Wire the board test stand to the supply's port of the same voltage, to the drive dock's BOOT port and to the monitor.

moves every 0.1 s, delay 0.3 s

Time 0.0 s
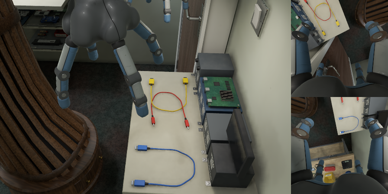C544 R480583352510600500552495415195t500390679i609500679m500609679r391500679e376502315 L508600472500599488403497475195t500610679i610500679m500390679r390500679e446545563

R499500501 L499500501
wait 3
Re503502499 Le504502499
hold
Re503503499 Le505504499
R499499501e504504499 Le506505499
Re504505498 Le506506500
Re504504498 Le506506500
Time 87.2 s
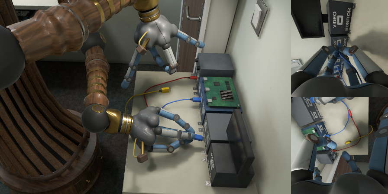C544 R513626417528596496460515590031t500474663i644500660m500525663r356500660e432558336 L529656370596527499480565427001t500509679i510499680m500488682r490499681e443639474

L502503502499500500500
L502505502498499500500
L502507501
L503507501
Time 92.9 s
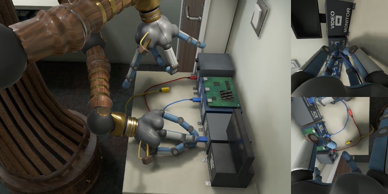C544 R514627417528596496460515590031t500474663i644500660m500525663r356500660e433558336 L532659370596527498481563425001t500509680i511500681m501488681r489500681e443638474

L499500501500500500500 B500500500
hold
hold
hold
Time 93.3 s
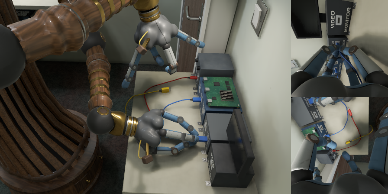C544 R513626417528596496460515590031t500474663i644500660m500525663r356500660e432558336 L532659370596527498481563425001t500509680i511500681m501488681r489500681e443638474

R498503504500499501500 L498501501
R498505507500498502500 L497501501t500492494i485500490m499516490r514501490
R499506511500497503500 L497501501500500501500t500502497i497500495m499503494r502501495
R500508514500497504500 L497501502t500510499i508500498m499493497r492500498
R499509515500496505500 Lt500511500i509499498m499490498r490500499
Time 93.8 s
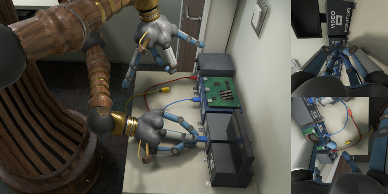C544 R513627417527596497459515590031t500474663i644500660m500525663r356500660e433558336 L532659370596527498481563425001t500509680i511500681m501488681r489499681e443638474

R499509515500495505500 Lt500504501i504499500m500495501r495500500
R500510515500496505500 L499498501t500504501i505500501m500494501r494500501
R500511514500496504500 L499496501t500503500i504500501m500496501r494500501
R500512514500495504500 L498493502r495500501
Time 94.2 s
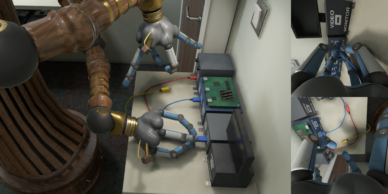C544 R513630423521598498454512588031t500474663i644500660m500525663r356500660e436560340 L531659370596528498480563425014t500518678i516500678m500484677r484500678e442638474

R500512513500496505500 L498489502r498500500
R500513512500496505500 L497483502
R500513511500496504500e508504512 L495477501t500503500i503500500m500497500r498500500
R499514510500496504500e507504511 L487477501t500509500i509500500m500492500r492500500
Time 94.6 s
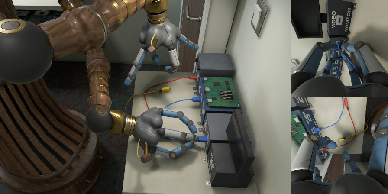C544 R513635428514599499447508584031t500474663i644500660m500525663r356500660e440563346 L531657370596528498480563425024t500522679i521500679m500478679r477500679e442638474

R499514510500496504500 L478478503t500511500i511500500m500489500r490500500
R499515509500496504500 L470483509501500498500
R500516507499496504500 L465488515501500496500
R500517505499497503500 L459491519501500495500e486515516
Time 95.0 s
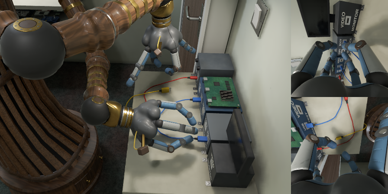C544 R513641433507600500441504581031t500474663i644500660m500525663r356500660e444565351 L528648371596528497480563425031t500526678i525500679m500475679r475500679e443639475

R500517505500498502500 L455490521501500495500e485515517
R499517503 L453491521501500495500
R499516502 L453493521501500495500
R499510501 L453494521501500494500
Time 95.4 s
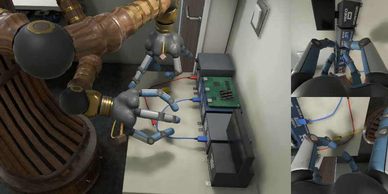C544 R513648436501600500437501577031t500474663i644500660m500525663r356500660e447569356 L513642376597524497481564426047t500534678i533500679m500467679r467500679e437645481

R499505501 L452495522501499494500
R499503501 L452496522502499495500e480513514
L452498522502500495500e479512515
L452500522501500494500e476512516
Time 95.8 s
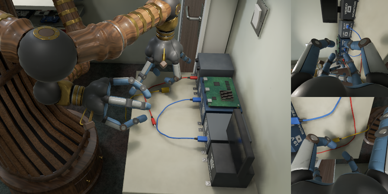C544 R513654437500600500436500577031t500474663i644500660m500525663r356500660e447572357 L492638385598518495484566427048t500534678i533500679m500466679r467500679e427653489

L452501521501500494500
L452502521501500495500
L454502521501500495500
L464501517501499495500
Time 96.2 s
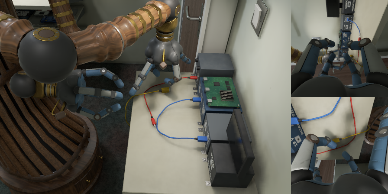C544 R513654437500600500436500577031t500474663i644500660m500525663r356500660e447573357 L471636395599511494488569428048t500534678i533500679m500466679r467500679e417659497

L476501511
L488502505
L496501502500500499500
hold
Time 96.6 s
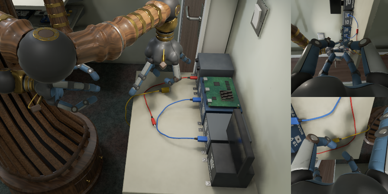C544 R513654437500600500436500577031t500474663i644500660m500525663r356500660e447573357 L453636404600505494492570429048t500534678i533500679m500466679r467500679e405663505

hold
R502507499
R506515497 L499501501
R508519498e503506507
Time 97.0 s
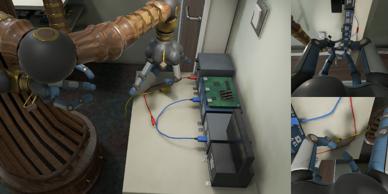C544 R513654437500600500436500577031t500474663i644500660m500525663r356500660e447573357 L450636405600504494493571430048t500534678i533500679m500466679r467500679e403664506

R509519500
R506518501
R502518501
R500516501
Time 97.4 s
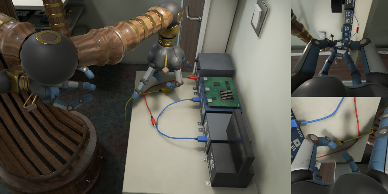C544 R515660435499600500436499577031t500474663i644500660m500525663r356500660e447575358 L450636405600503494493571430048t500534678i533500679m500466679r467500679e403664506

R500513500
R500510500
R499507501
hold
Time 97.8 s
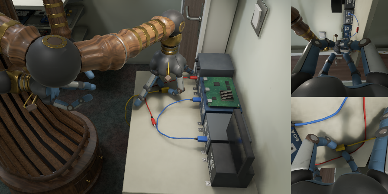C544 R517668436500600500436500577031t500474663i644500660m500525663r356500660e447579361 L450636405600503494493571430048t500534678i533500679m500466679r467500679e403664506

hold
Rt500502501i502500498m500498501r498500498
Rt500504500m500496500
Rt500504500m500496500
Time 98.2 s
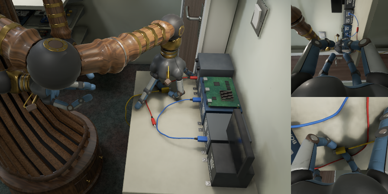C544 R517670435500600500436500577030t500475662i644500660m500525662r356500660e447581361 L450636405600503494494571430048t500534678i533500679m500466679r467500679e403664506

Rt500505500m500495500
Rt500504501m500496501
Rt500504501m500496501
Rt500504501m500496501
Rt500505500m500495500
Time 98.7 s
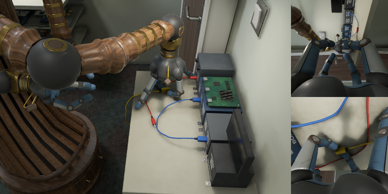C544 R517670435500600500436500577020t500480662i643500660m500520662r357500661e447581361 L450636405600503494494571430048t500534678i533500679m500466679r467500679e403664506

Rt500505500m500495500
Rt500504497i502500498m500493495r498500498
Rt500509493i498500502m500485489r502500501
Rt500513490i494500505m499480484r505500504
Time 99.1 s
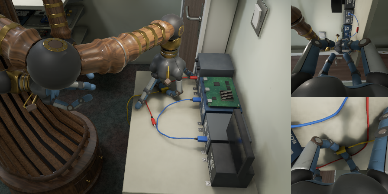C544 R517670435500600500436500577010t500485663i643500660m500515663r357500661e447581361 L450636405600503494494571430048t500534678i533500679m500466679r467500679e403664506

Ri492500506r507500505
Ri491500507r507500505
Ri492500506r507500505
Ri492500506
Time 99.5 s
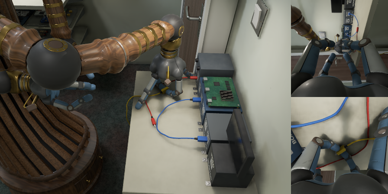C544 R517670436500600500436500577005t500488662i641500662m502513662r361500664e447581361 L450636405600503494493571430048t500534678i533500679m500466679r467500679e403664506

hold
Ri492500506r505500503
hold
hold
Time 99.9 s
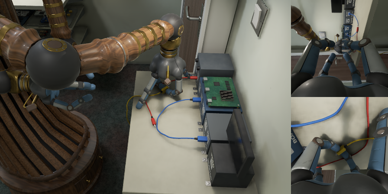C544 R517670436501600501436500577005t500488662i638500665m502513662r366500667e447581361 L450636405600503494494571430048t500534678i533500679m500466679r467500679e403664506

hold
R499505500
R499504500
R498501501
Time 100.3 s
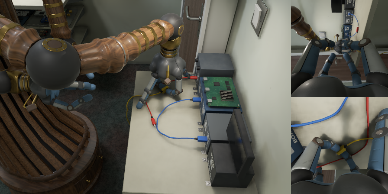C544 R517670436501600501436500577005t500488662i636500666m502513662r368500669e447581361 L450636405600503494494571430048t500534678i533500679m500466679r467500679e403664506

R498497501
R498495500e502493501
R497493500
R497493501
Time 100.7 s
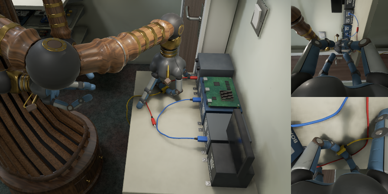C544 R517669436501600501436500577005t500488662i635500667m502513662r369500670e447581360 L450636405600503494494571430048t500534678i533500679m500466679r467500679e403664506

R498495501
hold
R500499501
hold
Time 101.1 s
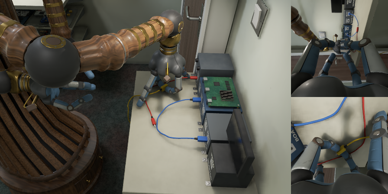C544 R516666436500600500436500577005t500488662i630500670m502513662r376500674e447578360 L450636405600503494494571430048t500534678i533500679m500466679r467500679e403664506

hold
hold
hold
hold
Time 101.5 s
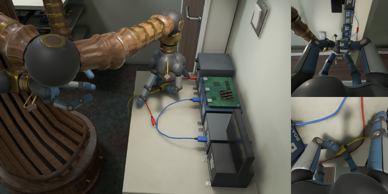C544 R516666436500600500436500577005t500488662i630500670m502513662r377500675e447578360 L450636405600503494493571430048t500534678i533500679m500466679r467500679e403664506

hold
R498492501
R496483501
R492476500500501499500
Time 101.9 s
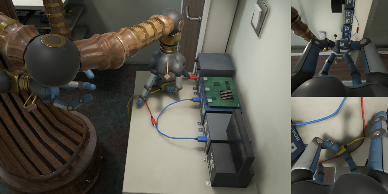C544 R516666436500600500436500577005t500488662i630500670m502513662r377500675e447578360 L450636405600503494494571430048t500534678i533500679m500466679r467500679e403664506

R489471499501502499500e496484487
R485465498502503498500
R481460497502505497500
R479458496503506496500
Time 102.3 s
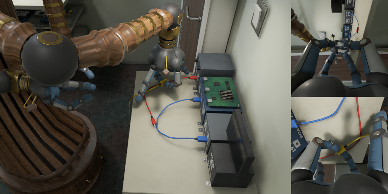C544 R515659436501600500437500577005t500488662i630500670m502513662r377500675e446575357 L450636405600503494493571430048t500534678i533500679m500466679r467500679e403664506

R479457495503506496500e485481475
R480458493503507497500e486480478
R481458491503507497500e485482479
R480458487503508496500e481482476
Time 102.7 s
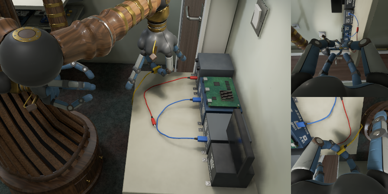C544 R507642434507600504442501582005t500488662i630500670m502513662r377500675e441568348 L450636405600503494493571430048t500534678i533500679m500466679r467500679e403664506

R479457482503510496500e478480474 Le501500499
R479457478503510496500e476480474
R481457476502510496500e474481475
R484458474502510496500e474480478
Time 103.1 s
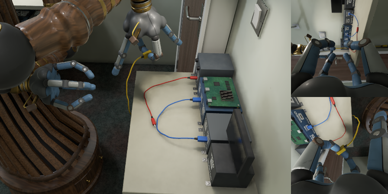C544 R499622430514599507452501588005t500488662i630500670m502513662r377500675e433559337 L450636405600503494493571430048t500534678i533500679m500466679r467500679e403663506

R487459474502510496500e473479479
R492461474501510497500
R496462474501509497500
R499462473500508497500
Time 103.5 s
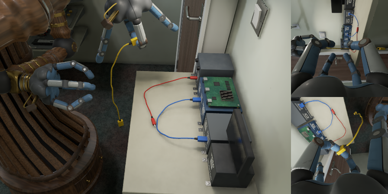C544 R491603419523597508467500594005t500488662i630500670m502513662r377500675e421550325 L450636405600503494494571430048t500534678i533500679m500466679r467500679e402664506

R500462473500508498500
R502462472500507498500e482480492
R503464471500507498500e481480492
R504468470500507498500
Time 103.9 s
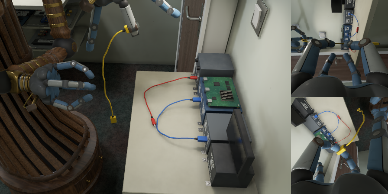C544 R488585406530595506480500598005t500488662i630500670m502513662r377500675e411543319 L450636405600503494494571430048t500534678i533500679m500466679r467500679e402664506

R505473470500506498500
R505480470500506499500
R507486471499505500500
R512491470499504500500e492495497
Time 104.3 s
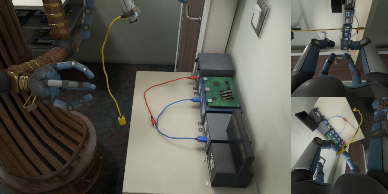C544 R490569392533594503491500600005t500488662i630500670m502513662r377500675e402535315 L450636405600503494494571430048t500534678i533500679m500466679r467500679e402664506

R518493469499504500500e495497498
R522495469499503500500e499498500
R524496470500503499500
R523497473500503499500
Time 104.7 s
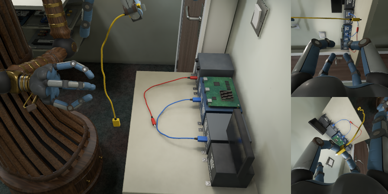C544 R494562378534594501499500600005t500488662i630500670m502513662r377500675e397533313 L450636405600503494493571430048t500534678i533500679m500466679r467500679e402664506

R521499476
R520500479499502499500
R519501482e507498504
R516502486499501499500
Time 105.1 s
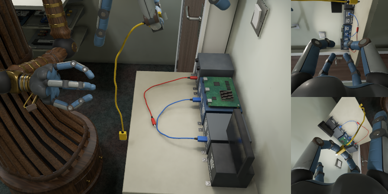C544 R504560364534594500503499600005t500488662i630500670m502513662r377500675e398533313 L450636405600503494493571430048t500534678i533500679m500466679r467500679e402664506

R511502489
R507501494499501500500
R503501498
hold
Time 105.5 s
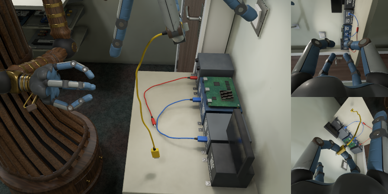C544 R513560354534594499505500600005t500488662i630500670m502513662r377500675e401533315 L450636405600503494493571430048t500534678i533500679m500466679r467500679e402664506

R499500502500500499500
hold
hold
hold
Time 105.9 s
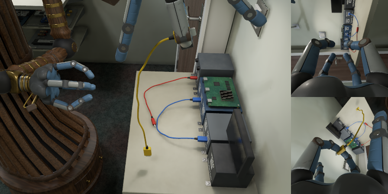C544 R515561352534594498506500600005t500488662i630500670m502513662r377500675e402533315 L450636405600503494493571430048t500534678i533500679m500466679r467500679e402664506

hold
hold
R500500502
hold
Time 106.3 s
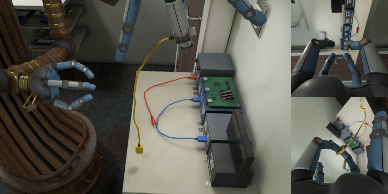C544 R515561352534594498506500600005t500488662i630500670m502513662r377500675e402534315 L450636405600503494494571430048t500534678i533500679m500466679r467500679e402664506

R499500502
hold
R499500502
hold
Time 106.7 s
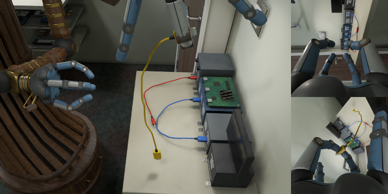C544 R515561352534594498506500600005t500488662i630500670m502513662r377500675e402534315 L450636405600503494494571430048t500534678i533500679m500466679r467500679e402664506

hold
hold
hold
hold
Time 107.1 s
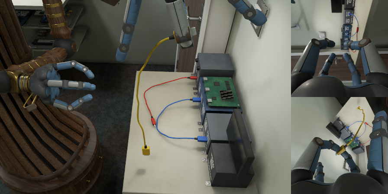C544 R515561352534594498506500600005t500488662i630500670m502513662r377500675e402534315 L450636405600503494494571430048t500534678i533500679m500466679r467500679e402664506

hold
hold
hold
hold
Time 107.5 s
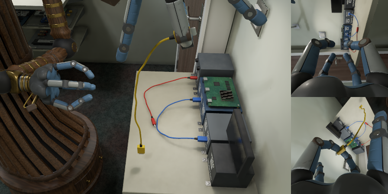C544 R515561352534594498506500600005t500488662i630500670m502513662r377500675e402534315 L450636405600503494494571430048t500534678i533500679m500466679r467500679e402664506

hold
R499508501500500501500
R500517501500500502500
R501525501500500503500e505508501
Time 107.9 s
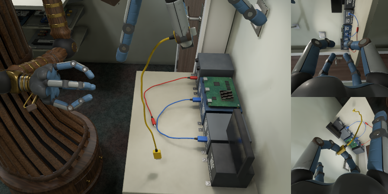C544 R515561352534594498506500600005t500488662i630500670m502513662r377500675e402534315 L450636405600503494494571430048t500534678i533500679m500466679r467500679e402664506

R501531501500500504500
R500536502500500505500
R500540502500500506500
R500540502500500506500e507516502
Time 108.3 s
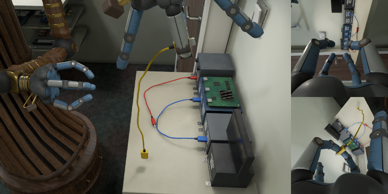C544 R515568352532595498506500600005t500488662i630500670m502513662r377500675e403537315 L450636405600503494493571430048t500534678i533500679m500466679r467500679e402664506

R500540502500500505500e506514502
R499538506500500505500
R498536511500500506500
R499535517500500506500
